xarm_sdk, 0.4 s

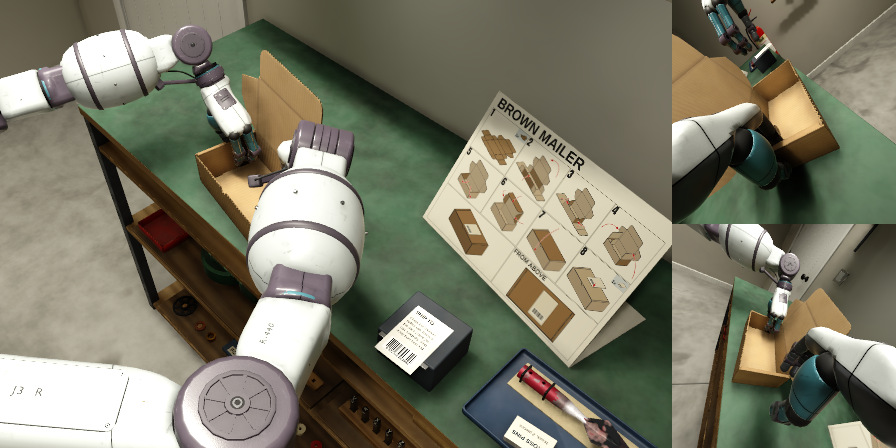R 777 -177 1013, 4 4 -100, 52 85 6, 56, tips 22 20 153, 30 96 154, 6 96 155. L 856 131 877, 10 1 -100, 1 100 1, 4, tips 19 -46 152, 29 -69 154, 6 -73 153. Base. Camera 243 -848 1866, 46 50 -73, 73 -69 -1
right.set_servo_cartesian([776.6, -177.1, 1012.9, 176.8, 0.5, 148.6])
right.set_gripper_position(400)
right.move_thumb(21.6, 19.6, 152.9)
right.move_index(29.6, 95.7, 154.4)
right.move_middle(6.0, 96.3, 154.7)
left.set_servo_cartesian([856.4, 131.4, 876.7, 179.5, 5.6, 179.4])
left.set_gripper_position(32)
left.move_thumb(19.1, -45.8, 151.7)
left.move_index(29.3, -68.5, 154.0)
left.move_middle(6.0, -72.7, 152.9)
base.move(0.0, 0.0, 0.0)

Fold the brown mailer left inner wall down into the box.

right.set_servo_cartesian([780.4, -194.3, 1016.6, 176.5, 0.3, 145.0])
right.set_gripper_position(401)
right.move_thumb(21.6, 19.6, 152.8)
right.move_index(30.0, 96.2, 154.9)
left.set_servo_cartesian([855.9, 132.6, 875.6, 179.4, 6.0, 179.5])
left.set_gripper_position(50)
left.move_thumb(18.5, -44.9, 151.7)
left.move_index(28.8, -69.1, 154.0)
left.move_middle(6.0, -73.8, 153.1)
